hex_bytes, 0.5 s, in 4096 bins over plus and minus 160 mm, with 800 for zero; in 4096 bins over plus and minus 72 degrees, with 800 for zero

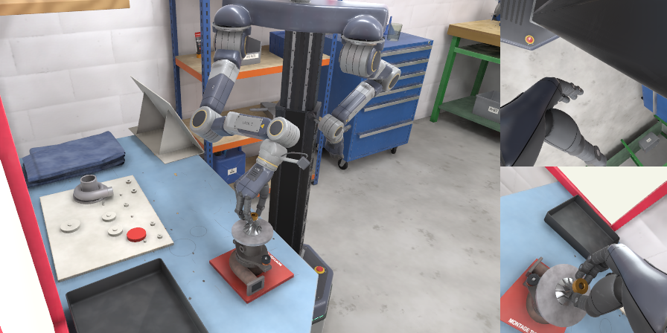R 28 665 882, 0 100 0, -75 0 -67, 20, tips 15 28 124, 24 63 125, 6 62 125, -10 42 60, -21 40 55. L 394 720 1475, 65 14 74, 28 -96 -7, 96, tips 15 12 123, 21 -106 124, 4 -106 125, -13 -107 122, -28 -104 102. Base. Camera 869, 2 50 86, 100 -3 0

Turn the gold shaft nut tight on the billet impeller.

7FE80980A7F97FD446B937F07AF8047FF83A80B7FF82A8068007F27F38018097F07FB8017FF800800800000800800800800800800800800800800800800800800800800800800
